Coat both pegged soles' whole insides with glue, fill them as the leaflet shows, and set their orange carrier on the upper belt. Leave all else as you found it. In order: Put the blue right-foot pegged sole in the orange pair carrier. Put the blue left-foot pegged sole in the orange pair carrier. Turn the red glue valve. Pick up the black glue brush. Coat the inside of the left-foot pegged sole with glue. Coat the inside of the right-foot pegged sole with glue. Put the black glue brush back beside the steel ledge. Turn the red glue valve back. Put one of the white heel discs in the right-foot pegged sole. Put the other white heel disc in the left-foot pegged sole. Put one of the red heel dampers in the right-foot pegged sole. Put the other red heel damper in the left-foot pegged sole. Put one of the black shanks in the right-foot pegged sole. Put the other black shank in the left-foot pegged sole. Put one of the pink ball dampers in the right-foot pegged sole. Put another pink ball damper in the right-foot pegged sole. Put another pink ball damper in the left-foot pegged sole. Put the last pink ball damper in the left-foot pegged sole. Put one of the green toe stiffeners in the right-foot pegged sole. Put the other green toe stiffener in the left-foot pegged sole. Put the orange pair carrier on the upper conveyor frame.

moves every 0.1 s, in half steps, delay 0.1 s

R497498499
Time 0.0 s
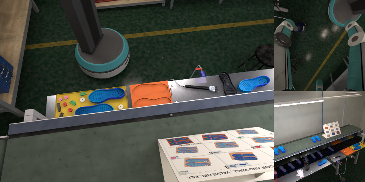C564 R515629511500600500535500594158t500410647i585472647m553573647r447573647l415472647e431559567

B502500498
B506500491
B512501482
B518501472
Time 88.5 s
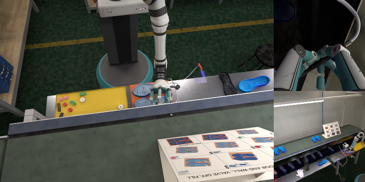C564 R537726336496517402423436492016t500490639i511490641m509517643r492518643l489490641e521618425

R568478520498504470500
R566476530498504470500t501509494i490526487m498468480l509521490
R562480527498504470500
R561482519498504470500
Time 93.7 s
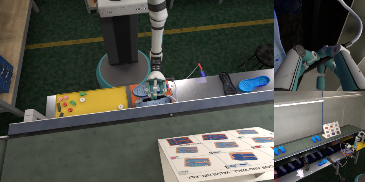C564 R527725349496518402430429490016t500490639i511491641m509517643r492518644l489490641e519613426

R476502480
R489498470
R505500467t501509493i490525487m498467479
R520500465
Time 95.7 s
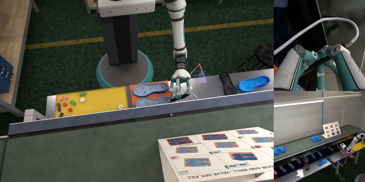C564 R559715346495517402407463498016t500490639i511491641m509517643r492518644l489491641e531611438

hold
hold
hold
hold
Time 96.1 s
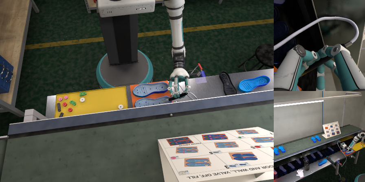C564 R558713346495517402407462498016t500490639i511491641m509517643r492518644l489491641e530610438

hold
R495502524501498502500
R495508544
R498516536
R502522514499502498500
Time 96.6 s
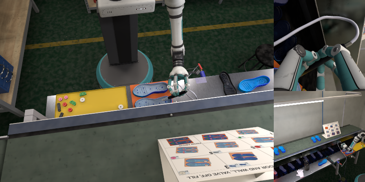C564 R557715352496518402408461497016t500490639i511491641m509517643r492518644l489491641e532610439

R508516509498502496500
R514502511499502494500t501509494l509521490
R519496498499500494500
R521496482
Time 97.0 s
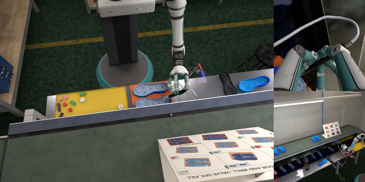C564 R560718354495517402407464498016t500490639i511491641m509517643r492518644l489491641e534612440

R514498477
R506496478
R494498476
R487498475
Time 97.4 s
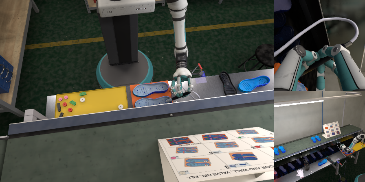C564 R563718348496517402406465498016t500490639i511491641m509517643r492518644l489491641e533614438

R496496495
R507496521
R507496530
R496498526
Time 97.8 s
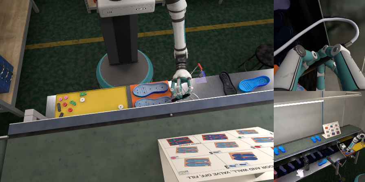C564 R563718349496517402406465498016t500490639i511491641m509517643r492518644l489491641e534614439

R483498527
R479498527
R494498507
R512498484
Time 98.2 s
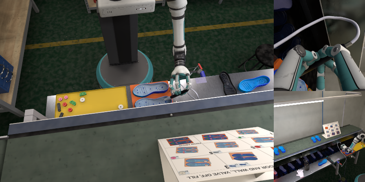C564 R560718354496517402406465498016t500490639i511491641m509517643r492518644l489491641e534612440

R515498474
R506496478
R492496477
R488496477t501509494m498467478l509522489
